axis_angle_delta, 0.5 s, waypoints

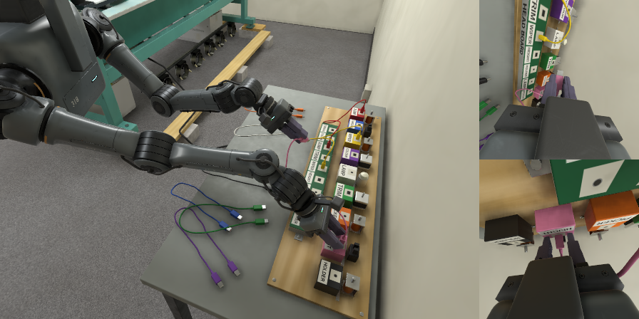R 828 -343 73, 68 -24 -70, 34 94 1, 33. L 747 -64 188, 79 -28 -54, 55 -6 83, 15. Base. Camera 585 -739 734, -3 72 -69, 100 4 0

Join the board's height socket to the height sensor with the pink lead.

right position: -2.9 1.3 2.8; rotation: -0.05 0.99 -0.11 0.4
left position: 0.0 0.0 0.0; rotation: 0.19 -0.98 -0.08 0.5; gripper: 0.0
base: 0.0 0.0 0.0
